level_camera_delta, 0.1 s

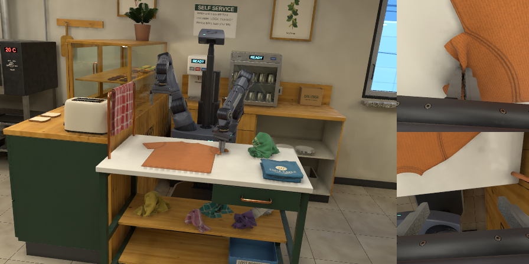R -216 439 2207, 0 100 0, -99 0 14, 110. L 179 657 1992, 0 100 0, -77 0 63, 4. Base. Camera 1452, 2 27 96, 100 -6 0

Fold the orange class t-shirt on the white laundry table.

R500500500 L499502501500500500499 B500500500
